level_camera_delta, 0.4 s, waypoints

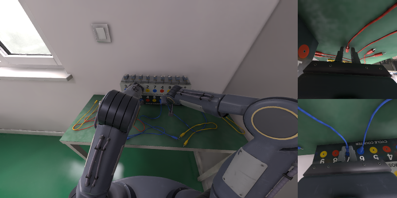R 134 478 496, 3 82 57, -100 -1 6, 11. L -199 515 463, -58 82 1, -2 0 -100, 22. Base. Camera 1335, 0 66 75, 100 0 0

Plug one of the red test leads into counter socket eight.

R501500526506500500490 L498504499500500500478 B499500500
